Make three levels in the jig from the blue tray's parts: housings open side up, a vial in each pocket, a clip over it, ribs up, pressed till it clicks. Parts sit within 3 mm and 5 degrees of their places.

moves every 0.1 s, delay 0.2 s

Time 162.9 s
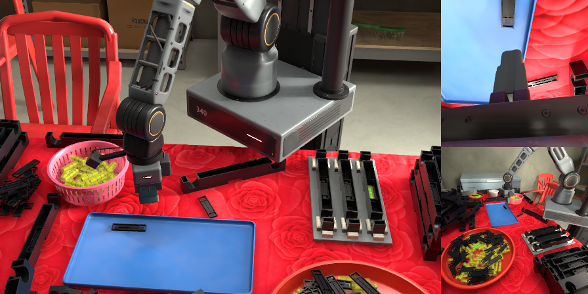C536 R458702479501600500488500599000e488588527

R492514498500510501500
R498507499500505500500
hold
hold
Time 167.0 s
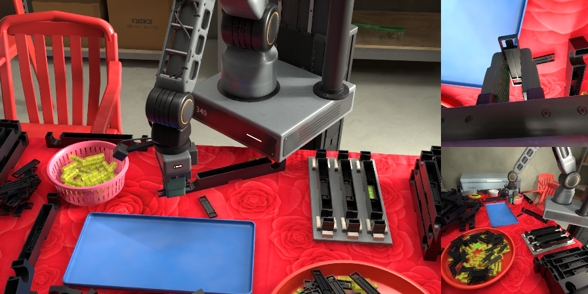C536 R482695483499600499466500594017e501579533

R552501509501485499500
R552500509500485499500
R552500509500485499500
R551501509500485499500
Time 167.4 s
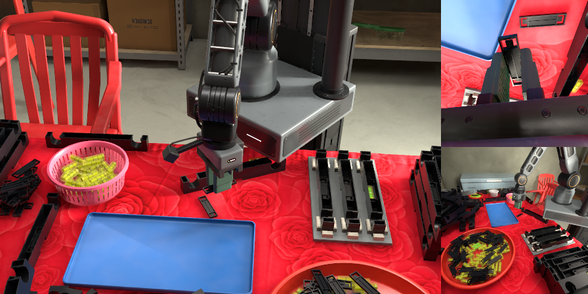C536 R504695488500600500445500584017e512576536

R552501509500485499500
R552500509500485500500
R552500509500485500500
R552501509500485499500
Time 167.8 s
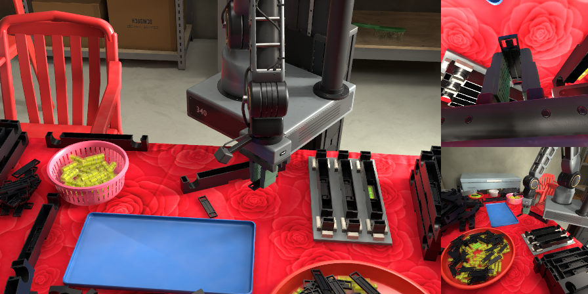C536 R527695492499600500428500569017e521575538

R552501509500485499500
R552500509500485499500
R552501509501485499500
R552502509501485499500
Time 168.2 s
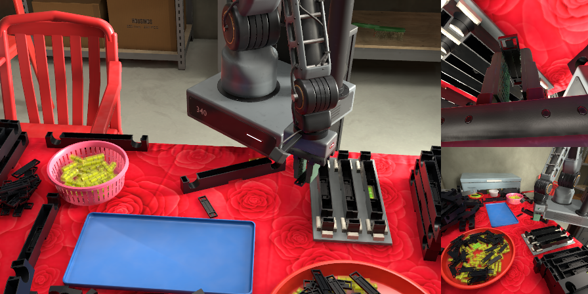C536 R550695496499600499414500550017e531575540

R552504509500485499500
R552507509500485499500
R545514508500485500500
R534522506500485500500
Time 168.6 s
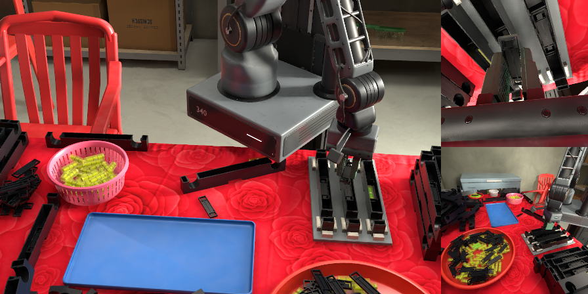C536 R572697500500600500404500529017e542578540

R521523503500487499500
R509518501500490499500
R502511500500494499500
R500505500
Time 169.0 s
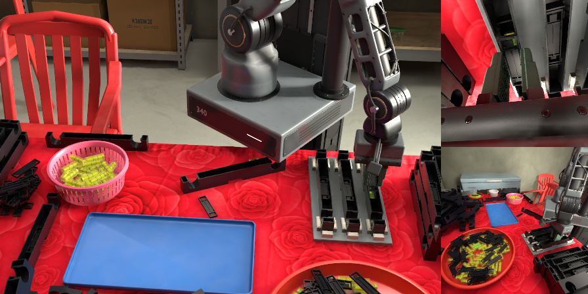C536 R582706502500600500401500510017e551585536

hold
hold
R500500500500500500510
R500500500500500500505
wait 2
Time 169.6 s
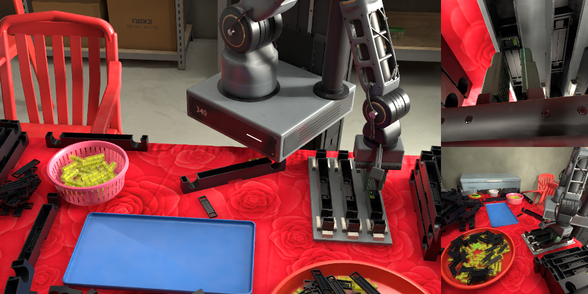C536 R582707502501600500400501508017e552585536

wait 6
R500500500500500500478
hold
hold
hold
hold
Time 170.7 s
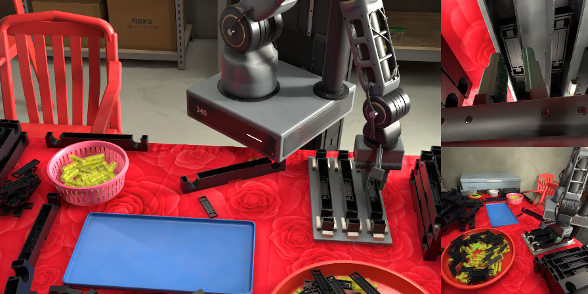C536 R582707502500600500400500508022e552585536

hold
hold
hold
R500502500
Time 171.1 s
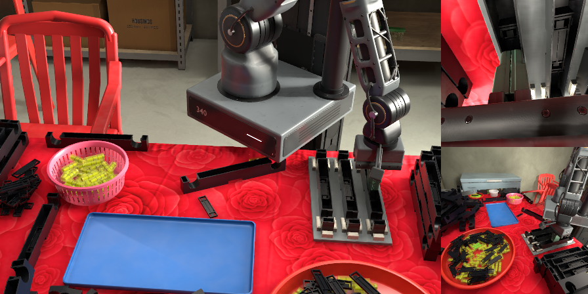C536 R582707502500600500400500508000e552585536

R500507500
R500510500
R500509500
R500508500
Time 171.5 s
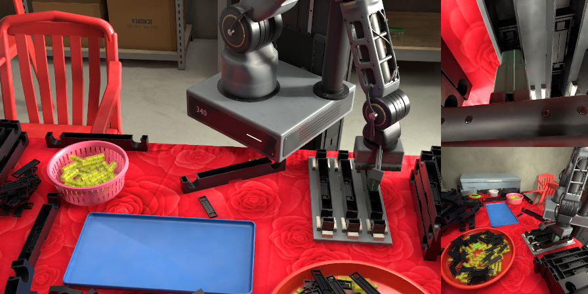C536 R582709502500600500400500508000e553587534

R500509500
R500511500
R500514500
R500515499
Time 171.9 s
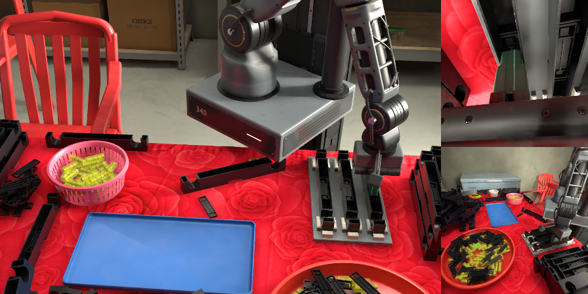C536 R582711502501600500400501508000e554588534

hold
hold
R500503499
R500491500
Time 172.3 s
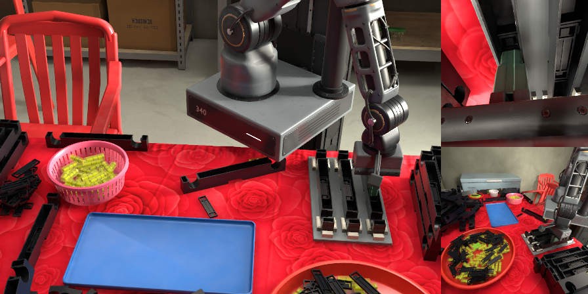C536 R582711502501600500400501508000e554588533

R500482500
R499478501
R500486500
hold
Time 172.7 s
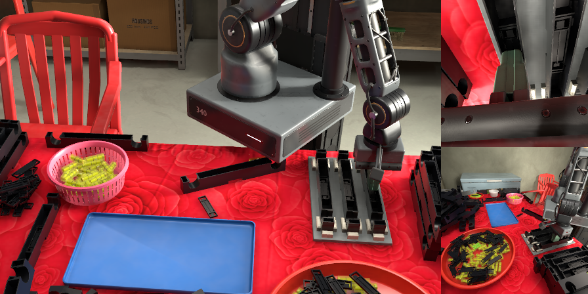C536 R582705502501600500400501508000e551584537

hold
hold
R500493500500500500540
R499485500500500500540
R497474500500500500540
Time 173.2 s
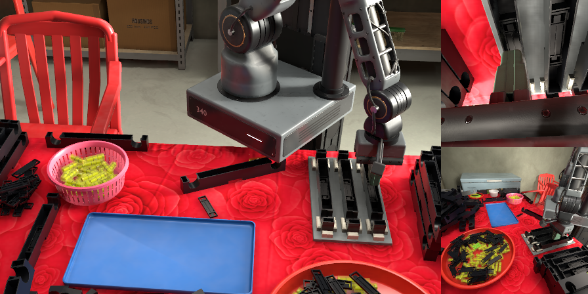C536 R582703502500600500400500508000e550583538

R494465500500500500540
R486462501500500501540
R476466502500500501540
R465478503500500500540
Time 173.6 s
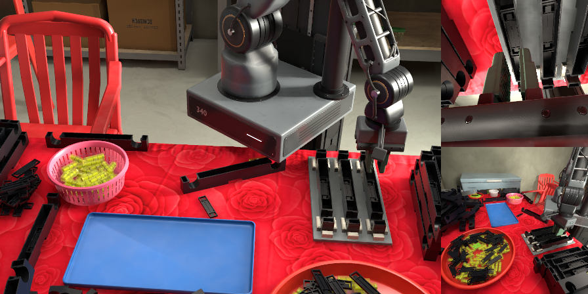C536 R580691502501600500400501508024e542576545

R458490503500500500533
R459497503
R465500503
R475501502
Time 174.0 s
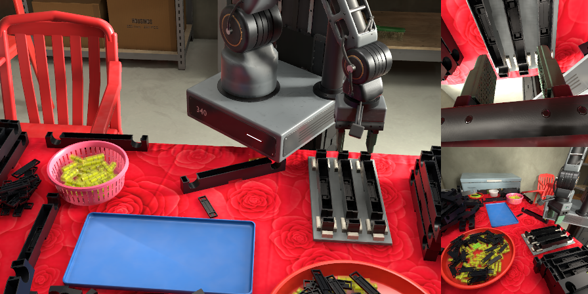C536 R564682503501600500400501508060e531570552

R485501501
R493500501
hold
hold
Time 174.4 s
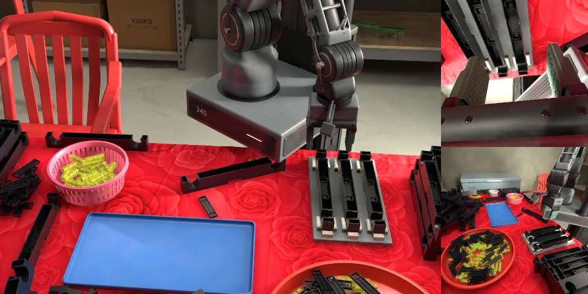C536 R555682504500600500400501508070e528569554

hold
hold
hold
hold
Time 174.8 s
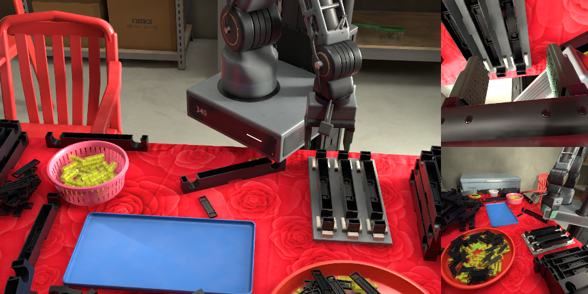C536 R555682504500600500400500508070e528569554

hold
hold
hold
hold
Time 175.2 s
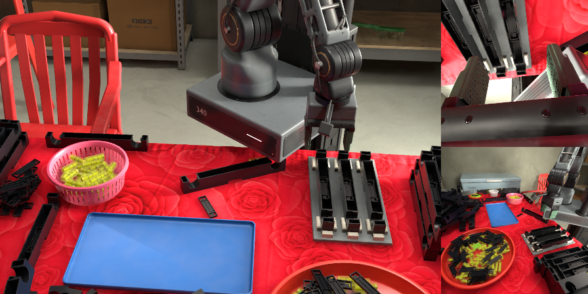C536 R555682504500600500400500508070e528569554

done
